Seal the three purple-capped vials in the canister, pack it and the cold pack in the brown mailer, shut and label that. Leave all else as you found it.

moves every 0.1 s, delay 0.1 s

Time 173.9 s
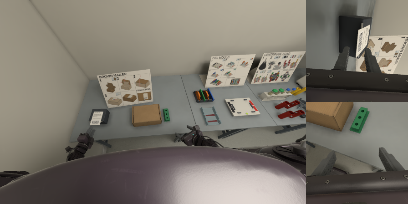C558 R551675304465571561587500550091e627571260 L391686310498537593499407537032e387592214

hold
L500500508
L500500517500501500500
L500501518
L500501516
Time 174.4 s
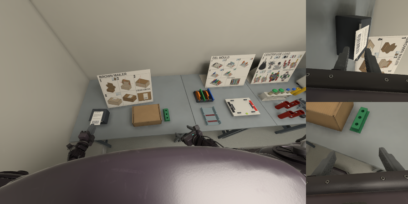C558 R551675304465571561587500550091e627571260 L391686316499537593500407537032e387594216

L500500515
L500500512
L500500507
hold
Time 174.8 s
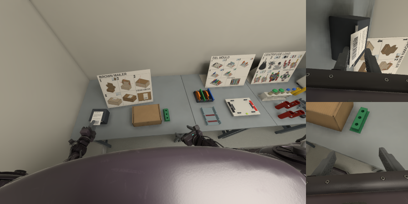C558 R551675304465571561587500550091e627571260 L390687322499537593500407537032e388596219

hold
L500499499500500500494
hold
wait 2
L501499499500500500494
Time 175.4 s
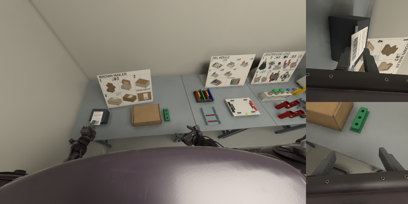C558 R551675304465571561587500550091e627571260 L390687322499537593500407537026e388596219

hold
L500499499500500500494
hold
L500499499500500500495
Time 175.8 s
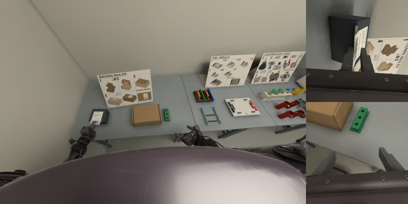C558 R551675304465571561587500550091e627571260 L390687322499537593500407537014e388595219

hold
L500499499500500500497
hold
hold
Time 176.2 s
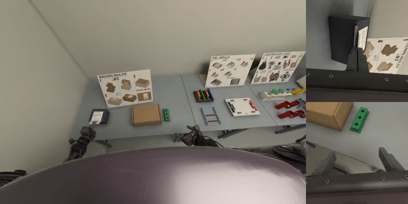C558 R551675304465571561587500550091e627571260 L390686322499538593499407538000e388595219

hold
L500490494
L500481490
L501479485e485477496
L501475487
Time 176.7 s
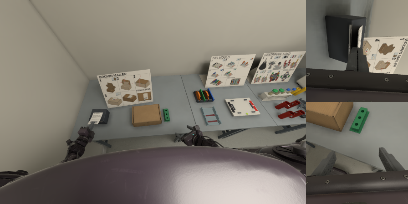C558 R551675303465571561587500550091e627571260 L390680318499538593499407538000e383589217

L501469487
L503463487
L517462489501499500500
L532464494501497500500
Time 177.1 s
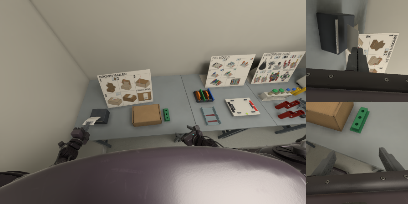C558 R551675304465571561587500550091e627571260 L394665313498538593499407538000e376574217

L546474501
L555484507500498500500
L558492511
L559496512501499500500
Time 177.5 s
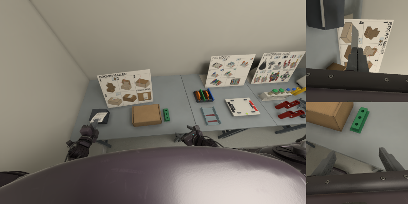C558 R551675304465571561587500550091e627571260 L416657316495538592498407538000e379580215

L558499512501499500500
L558501513500499500500
L558503513500499500500
L558504513500499500500e545544507
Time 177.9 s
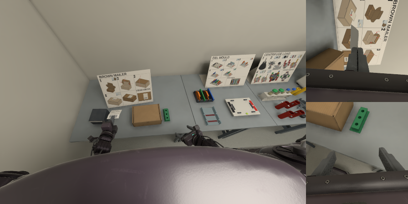C558 R551675304465571561587500550091e627571260 L442658322493537592497407537000e396602212

L558505513500499500500e548539511
L557507513500499500500e551534513
L557508512500499500500
L557509512500499500500
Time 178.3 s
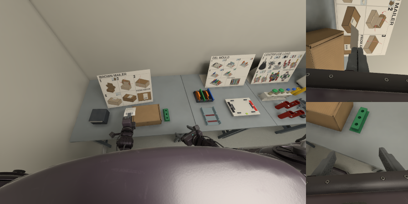C558 R551675304465571561587500550091e627571260 L468661328491537592497407537000e418618218

L555510511500499499500
L551510510500499499500
L541508508500499500500
L528506505
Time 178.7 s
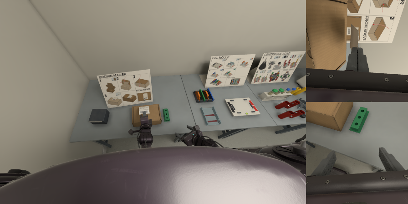C558 R550675304465571561587500550091e626571260 L490665333489537592496407537000e440624225

L514504501
hold
L498499499
hold
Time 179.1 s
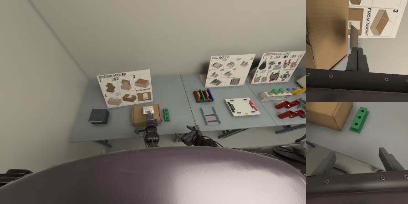C558 R550675303465571561587500550091e626571260 L494666334489537592496407537000e444624226

hold
hold
L499500499
L498500499
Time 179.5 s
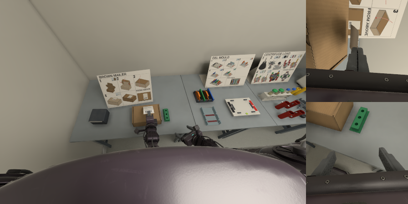C558 R550675303465571561587500550091e626571260 L494666334489537592496407537000e444624226

hold
hold
hold
L499508501
L498516502
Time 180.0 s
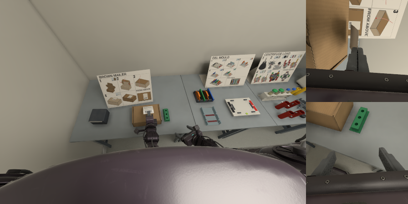C558 R550675304465571561587500550091e626571260 L493667334489537592496407537000e444624226

L498518500
L499517497
L500517494500501500500
L500518492
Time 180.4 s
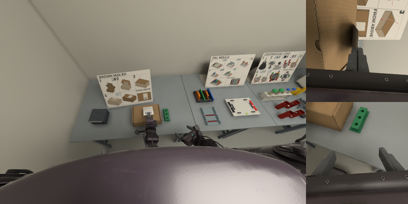C558 R550675303465571561587500550091e626571260 L493675334489537592496407537000e446624227

L500517492
L500515494500500500509
L500509496
hold
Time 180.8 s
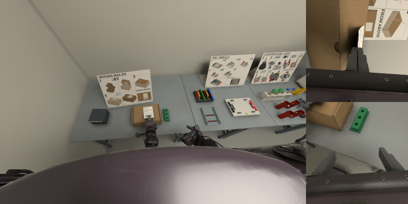C558 R550675304465571561587500550091e626571260 L493683332490537592496407537000e448624227

hold
hold
hold
hold
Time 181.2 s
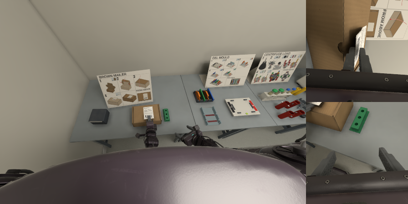C558 R550675304465571561587500550091e626571260 L494683331490537592496407537009e448624227

hold
L499499497
L500499489
L501499479
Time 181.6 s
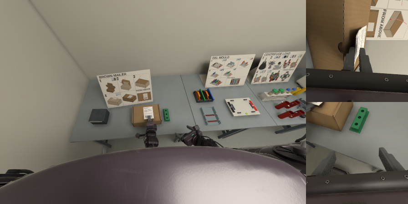C558 R550675303465571561587500550091e626571260 L494683330490537592496407537009e447624225

L501499475
L502499477
L501500486
hold
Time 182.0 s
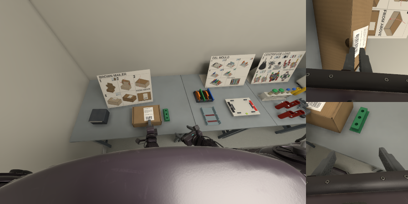C558 R550675304465571561587500550091e626571260 L495682321490537592497407537009e446623221

hold
L499500500
hold
hold
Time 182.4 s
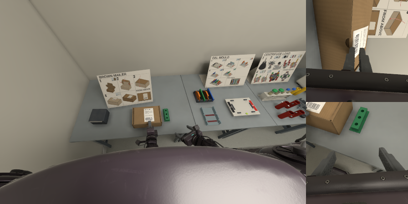C558 R550675304465571561587500550091e626571260 L495683321490537592497407537008e446623221

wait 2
L499491503493501499503
L499484508487502498497
L498492516488502498500
L497507521490501499500
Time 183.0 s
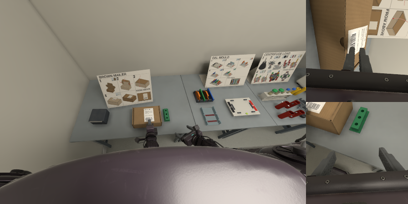C558 R550675304465571561587500550091e626571260 L494679324492548587496412548009e443623221

L498516516
L500519505498500500497
L499512499
L499505497
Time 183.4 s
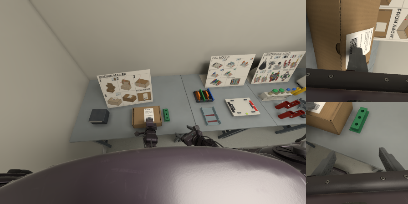C558 R550675304465571561587500550091e626571260 L494684330492554584495416554000e445624225

L499498500498501500500e496501504
L498492506496501500500
L497491519494500499500
L497497526492500499500
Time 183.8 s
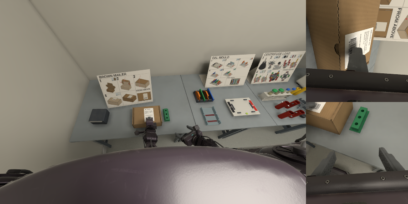C558 R550675304465571561587500550091e626571260 L494683332493557582496418557000e444624228

L499506517494500499500
L499511505
R499499498 L498508500
L498505499499500500500
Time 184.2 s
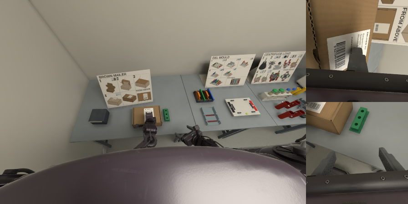C558 R550675304465571561587500550091e626571260 L493684339494562578495421562000e446624232

L498498502497500500500
L498492507496500500500
L497491519494500500500
L497497525492500499500
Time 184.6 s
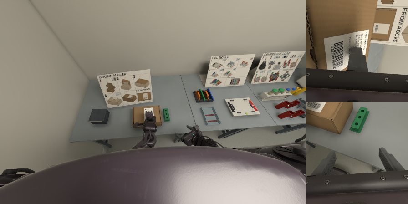C558 R550675304465571561587500550091e626571260 L493683341494564576495423564000e446624233

L498506517494500499500
L499511505
L499507500
L498506498
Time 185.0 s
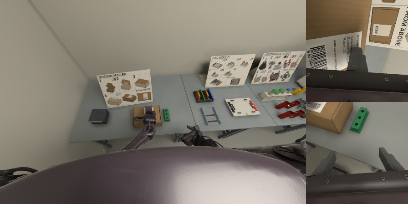C558 R550675303465571561587500550091e626571260 L493684349494570571494429570000e449624240

hold
hold
hold
hold
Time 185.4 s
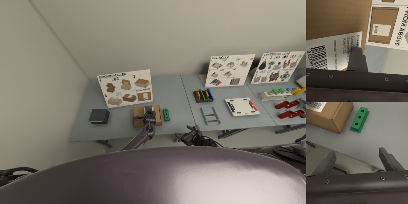C558 R550675304465571561587500550091e626571261 L493684349494570571494428570000e449624240

L498495494
L496484488499500500519
L489476479
L481475469500500500540
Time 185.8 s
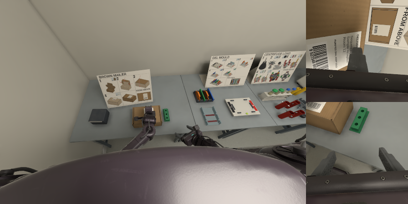C558 R550675303465571561587500550091e626571259 L491680345494571571494429570000e444624235

L475478462500500500540
L473480460500500500540
L473483461500500500540
L476485465500500500537
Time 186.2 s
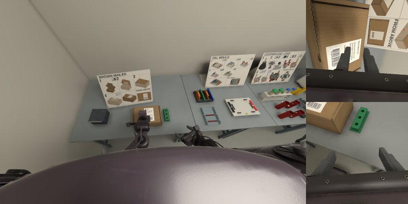C558 R550675303465571561587500550091e626571260 L481670330495571570494429571040e431622221

L481488472
L486491480
L493495490
L497499497
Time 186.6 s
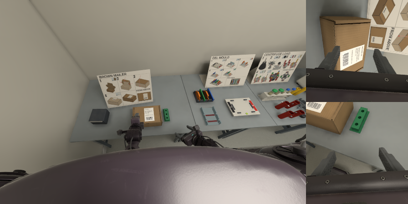C558 R551675304465571561587500550091e627571260 L474666319495571570494430571070e424619215

hold
hold
hold
hold
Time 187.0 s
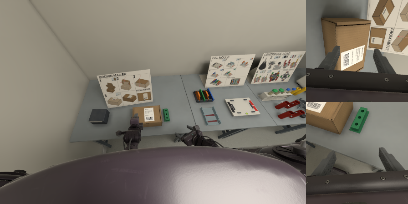C558 R551675304465571561587500550091e626571260 L474666319494571570494430571070e424619214

hold
hold
hold
hold
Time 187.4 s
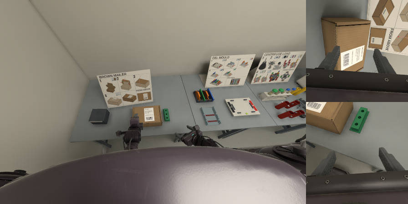C558 R551675304465571561587500550091e627571260 L474666319494571570494430571070e424619214

hold
hold
hold
hold
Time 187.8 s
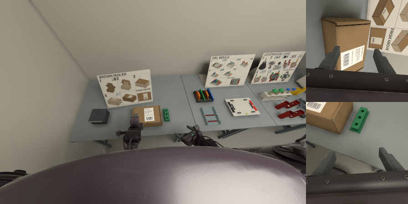C558 R551675304465571561587500550091e626571260 L474666319494571570494430571070e424619214

done
